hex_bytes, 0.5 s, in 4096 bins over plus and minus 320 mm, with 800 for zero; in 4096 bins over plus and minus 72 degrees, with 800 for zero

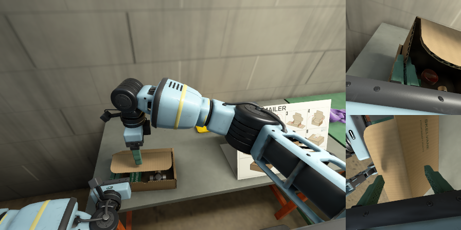R -111 428 329, 1 100 -8, -10 8 99, 82. L -205 532 323, -12 24 96, 99 -5 14, 2. Base. Head -10 40. Camera 635, 0 64 77, 100 0 0

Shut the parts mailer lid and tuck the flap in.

7EE82A91A8BE809826475800800800800800800FFF800800800800800
